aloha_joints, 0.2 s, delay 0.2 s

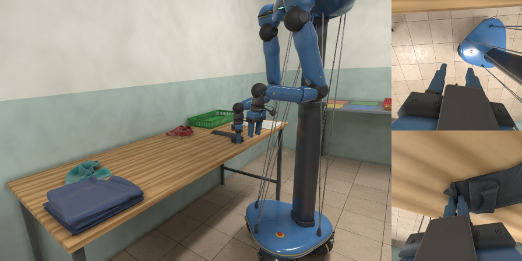R joints -25 -16 94 -1 -78 31, 293 -119 14, 0 -2 -100, -10 -99 2, 9. L joints 11 -28 128 7 -98 -64, 272 225 161, 7 -11 -99, -81 -58 1, 45. Torso joints 836. Base. Camera 565 1399 505, 1 -97 -26, -100 1 -5
[0.184, -0.491, 2.241, 0.118, -1.703, -1.115, 0.48, -0.445, -0.285, 1.639, -0.020, -1.363, 0.548, 0.10, 0.836, 0.000, 0.000, 0.000]

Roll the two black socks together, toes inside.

[0.182, -0.490, 2.241, 0.118, -1.704, -1.113, 0.48, -0.427, -0.293, 1.639, -0.019, -1.353, 0.531, 0.04, 0.836, 0.000, 0.000, 0.000]
